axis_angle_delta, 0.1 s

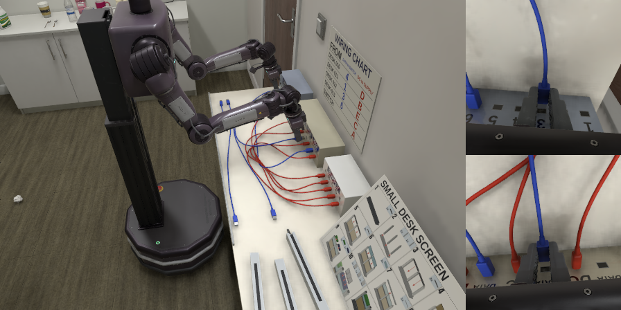R 597 -159 799, 23 0 -97, 1 100 0, 14. L 602 239 802, 26 -1 -97, 1 100 0, 14. Base. Camera 205 -1257 1699, 8 75 -65, 99 -14 -4

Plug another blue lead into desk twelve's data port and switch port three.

right position: 1.3 0.0 0.0; gripper: 0.0
left position: 1.3 0.0 0.0; rotation: -0.19 -0.95 -0.24 0.1; gripper: 0.0
